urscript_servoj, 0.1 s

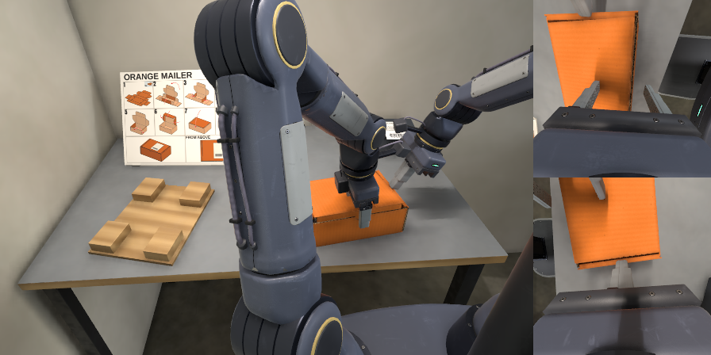R joints -10 25 -7 108 8 41 -95, 456 -123 88, 11 38 -92, 99 2 13, 0. L joints -40 28 -5 115 -24 37 -36, 385 -4 92, 20 -13 -97, -98 -2 -20, 81. Torso joints 441. Base. Camera -176 226 596, 82 -5 -58, -10 -99 -6
servoj([-0.1689, 0.4292, -0.1163, 1.8814, 0.1330, 0.7235, -1.6636]) # right
rq_move(255) # right
servoj([-0.7001, 0.4855, -0.0824, 2.0088, -0.4241, 0.6477, -0.6336]) # left
rq_move(68) # left
set_torso([0.441])
set_base([0.000, 0.000, 0.0000])

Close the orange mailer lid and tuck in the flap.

servoj([-0.3487, 0.4778, -0.2251, 1.8307, -0.0476, 0.8018, -1.4243]) # right
rq_move(254) # right
servoj([-0.7111, 0.4936, -0.0855, 2.0535, -0.4301, 0.6050, -0.6048]) # left
rq_move(70) # left
set_base([0.000, 0.000, -0.0002])
